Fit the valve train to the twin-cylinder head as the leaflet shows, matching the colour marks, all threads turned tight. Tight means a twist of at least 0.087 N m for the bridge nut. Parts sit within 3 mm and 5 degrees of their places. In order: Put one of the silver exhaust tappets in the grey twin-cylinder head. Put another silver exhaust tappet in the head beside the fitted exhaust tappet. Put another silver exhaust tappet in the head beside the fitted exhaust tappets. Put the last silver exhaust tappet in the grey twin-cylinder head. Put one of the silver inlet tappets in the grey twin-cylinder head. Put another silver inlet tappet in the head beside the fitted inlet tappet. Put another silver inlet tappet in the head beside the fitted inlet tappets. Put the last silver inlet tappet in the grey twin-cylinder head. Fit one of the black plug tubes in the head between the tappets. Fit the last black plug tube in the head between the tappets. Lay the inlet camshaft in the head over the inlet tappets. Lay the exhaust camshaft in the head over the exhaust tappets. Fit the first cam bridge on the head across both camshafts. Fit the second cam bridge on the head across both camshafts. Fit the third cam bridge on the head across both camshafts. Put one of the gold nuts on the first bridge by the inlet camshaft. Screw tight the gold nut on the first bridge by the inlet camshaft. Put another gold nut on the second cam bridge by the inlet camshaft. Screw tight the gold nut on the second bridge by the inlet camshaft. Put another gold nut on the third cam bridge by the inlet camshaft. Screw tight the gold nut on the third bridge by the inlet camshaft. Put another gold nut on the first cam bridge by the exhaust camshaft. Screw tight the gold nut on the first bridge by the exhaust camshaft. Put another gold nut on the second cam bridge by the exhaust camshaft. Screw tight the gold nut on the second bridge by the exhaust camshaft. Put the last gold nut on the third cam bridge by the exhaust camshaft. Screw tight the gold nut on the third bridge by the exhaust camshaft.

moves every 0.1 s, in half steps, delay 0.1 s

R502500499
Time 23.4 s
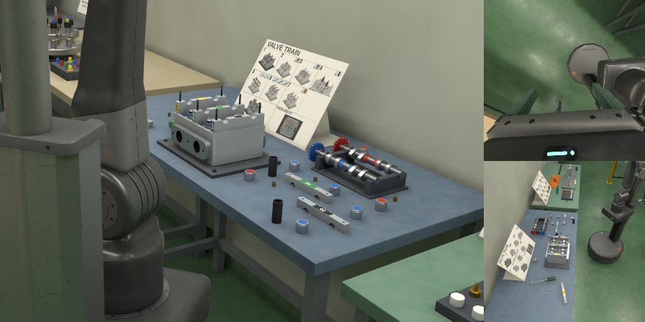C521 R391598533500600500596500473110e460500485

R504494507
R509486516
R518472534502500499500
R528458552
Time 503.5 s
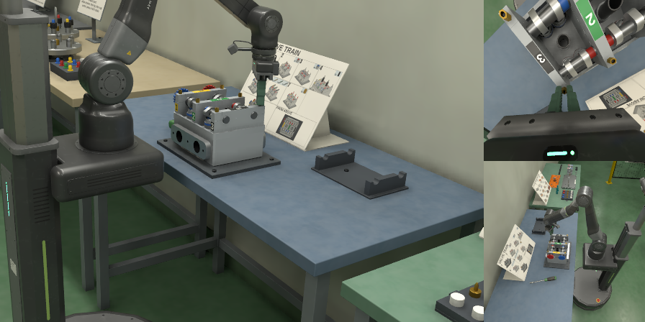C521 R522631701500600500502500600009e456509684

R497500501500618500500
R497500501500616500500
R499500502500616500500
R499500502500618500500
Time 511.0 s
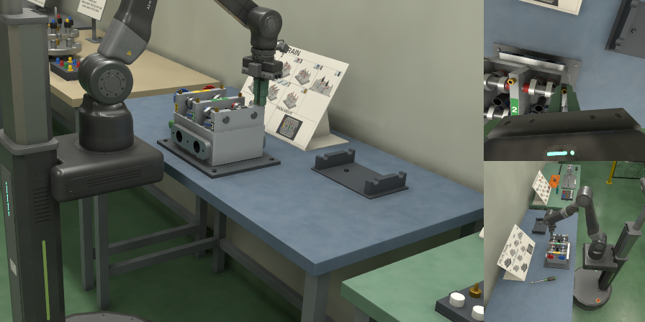C521 R522632701500600499563500422009e456509684

R500498500501614498500
R500498500501614498500
R500498500500614500500
R500498500500614500500
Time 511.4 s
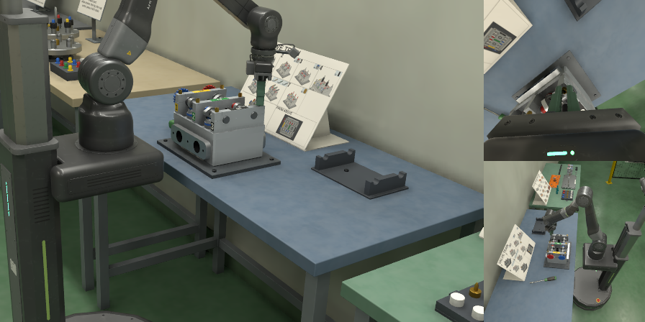C521 R522632701500600500494500400009e456509684

R500498500501614498500
R500498500501614498500
R500498500500614500500
R500498500500614500500
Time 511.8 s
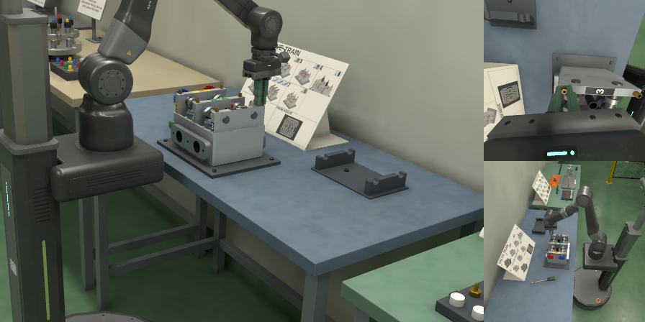C521 R522632701500600500415500448009e457510684

R498498499500610500500
R498498499500600500500
R498498499498584499500
R498498499498564499500
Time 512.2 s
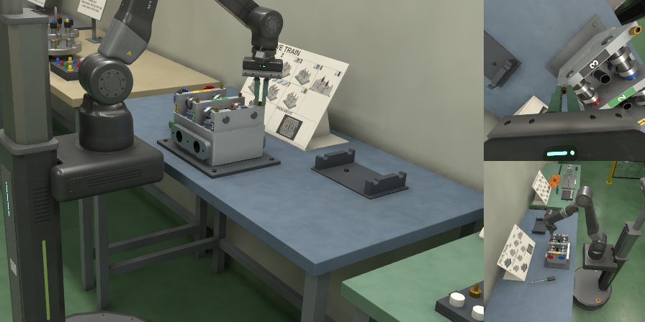C521 R522632701499600500401499515009e457510684

R498498499500546500500
R498498499500532500500
R498498499500526500500
R498498499500524500500
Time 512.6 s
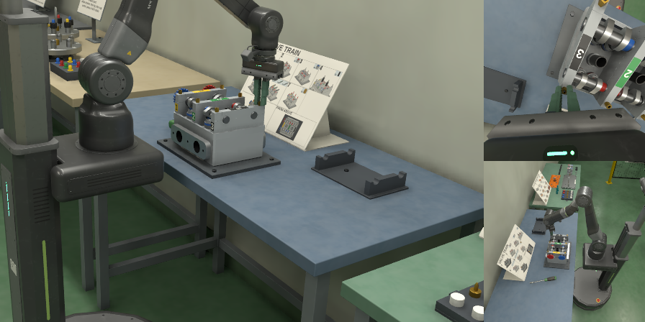C521 R522632701499600500414500551009e457510684

R498498499501524498500
R498498499501524498500
R498498499500526500500
R498498499500526500500
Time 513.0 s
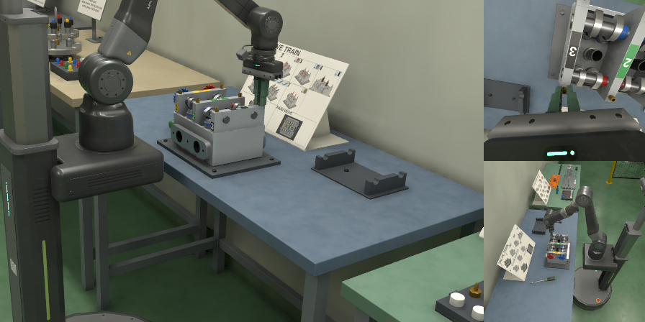C521 R522632701500600500424500565010e457509684

R498498499500526500500
R498498499500520500500
R498498499500512500500
R498498499500506500500
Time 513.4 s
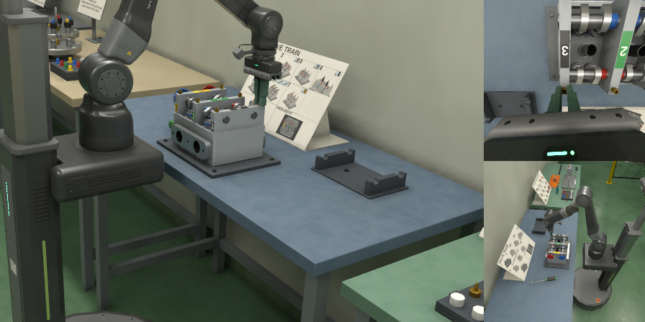C521 R522632701500600500437500577010e457510684

hold
hold
R498498499500500500510
R498498499500500500507
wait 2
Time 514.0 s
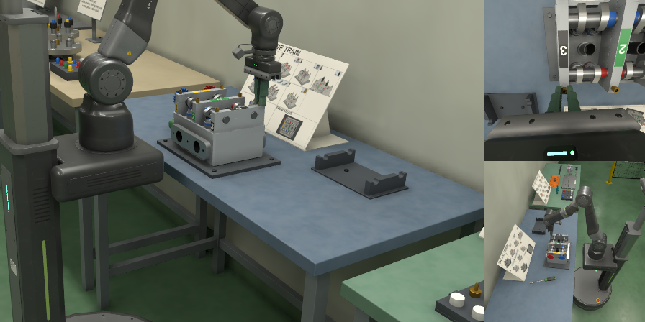C521 R522632701500600500438500578010e457510684

hold
hold
R497500501
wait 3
R498488499
R498474499500500500533
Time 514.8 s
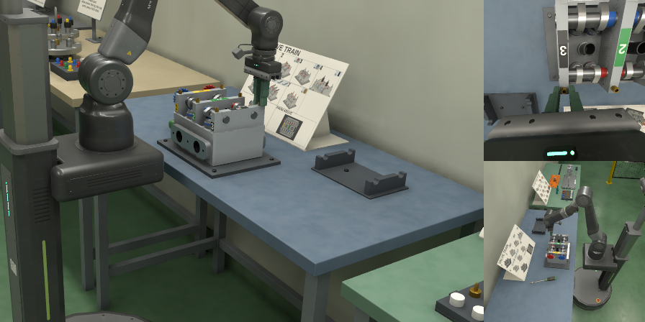C521 R522631701499600500438500578017e456509684

R498452499500492500500
R498434499500482500500
R498416499500472500500
R497408501500466500500
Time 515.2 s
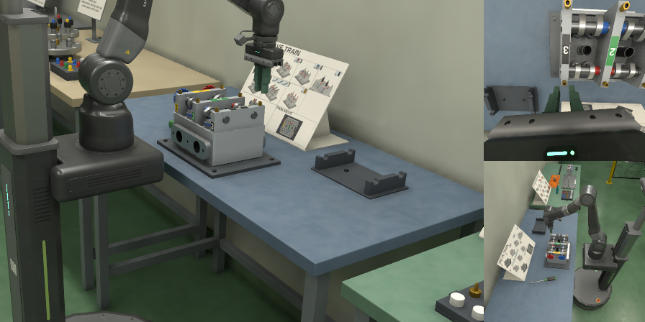C521 R522620701500600500431500572025e451507681

R497414501500464500500
R498430499500466500500
R498456499500476500500
R498480499500486500500
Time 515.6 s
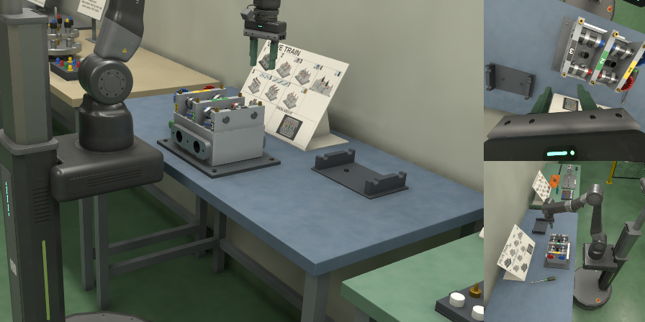C521 R522603701500600500414500552050e442504677

R500492500500492500500
R500496500
hold
hold
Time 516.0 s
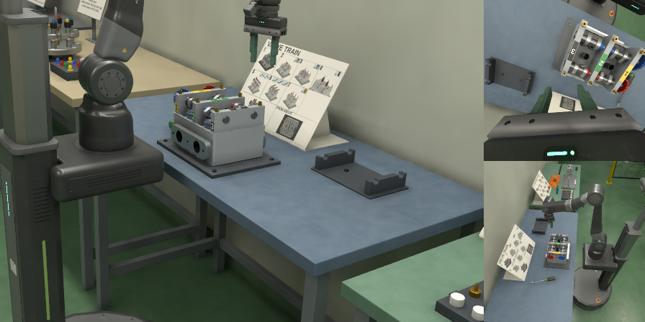C521 R522602701500600500413500548050e442504676

hold
hold
hold
hold
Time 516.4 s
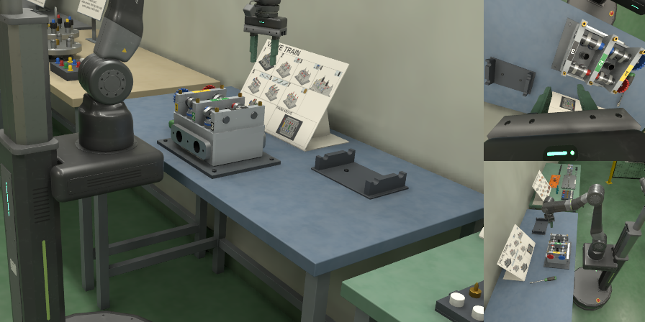C521 R522602701500600500413500549050e442504676

hold
hold
hold
hold
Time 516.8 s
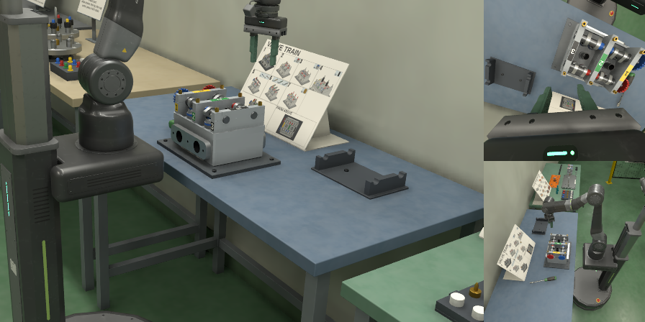C521 R522602701500600500413500549050e442504676

done
